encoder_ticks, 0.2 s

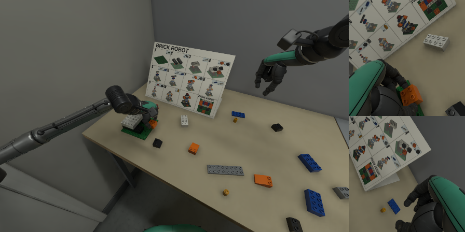R joints 95 79 -74 117 77 -73 33, 488 -307 243, 0 -1 -100, 100 10 0, 15, tips 15 25 125, 15 68 125, 6 44 75, -10 40 67, -22 39 60. L joints 59 44 -64 108 48 -64 32, 514 79 57, -1 -1 -100, -88 47 0, 14, tips 15 -27 124, 15 -68 125, 6 -45 63, -10 -43 56, -22 -42 51. Torso joints 278. Base. Head -2 40. Camera 124 -3 485, 71 -3 -71, -4 -100 0
3124,2952,1208,3375,2925,1221,2422,15,15,25,125,15,68,125,6,44,75,-10,40,67,-22,39,60,2723,2545,1317,3276,2592,1318,2412,14,15,-27,124,15,-68,125,6,-45,63,-10,-43,56,-22,-42,51,278,0,0,2048,2024,2501

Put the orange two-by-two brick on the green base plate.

3124,2953,1208,3375,2925,1221,2422,16,14,25,125,14,68,125,6,43,74,-10,40,67,-21,39,60,2713,2559,1320,3252,2588,1336,2405,0,17,-50,117,18,-46,118,6,-45,63,-11,-42,56,-22,-42,51,278,0,0,2048,2024,2501
